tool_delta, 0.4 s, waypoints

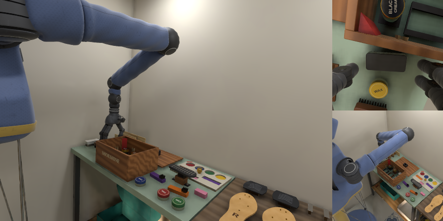R -310 334 1065, 0 100 0, -52 0 -86, 100, tips 0 -62 176, 15 61 178, -15 61 178. Base. Camera 421, 1 11 99, 100 -7 0

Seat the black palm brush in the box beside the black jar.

R500497546500500500499t500500500i500500500m500500500 B500500500
